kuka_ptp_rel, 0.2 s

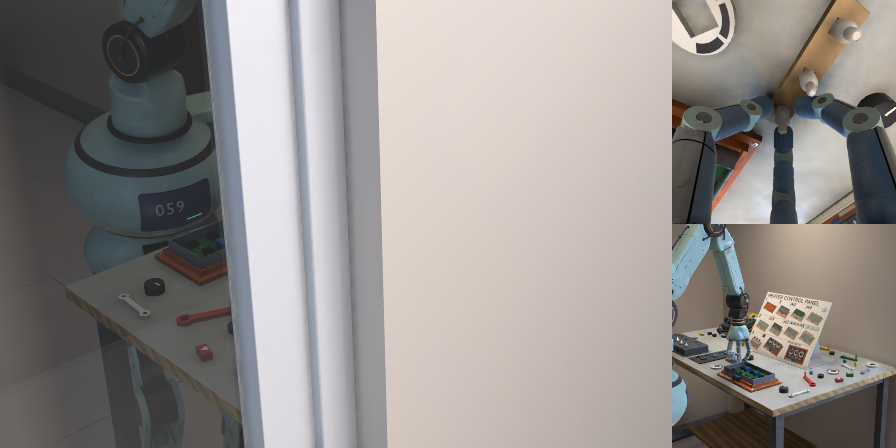R joints -27 26 124 -10 23 23, 331 188 29, 0 1 -100, 97 23 0, 22, tips 0 -19 146, 16 9 146, -17 9 147. Torso joints 251. Base. Camera 1956 -633 905, -80 41 -44, 47 88 -4

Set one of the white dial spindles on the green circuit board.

GRIP(11.7)
SET_thumb({thumb_x 0.0, thumb_y 2.6, thumb_z 0.0})
SET_index({index_x -2.1, index_y -1.0, index_z 0.0})
SET_middle({middle_x 2.6, middle_y -1.0, middle_z 0.0})
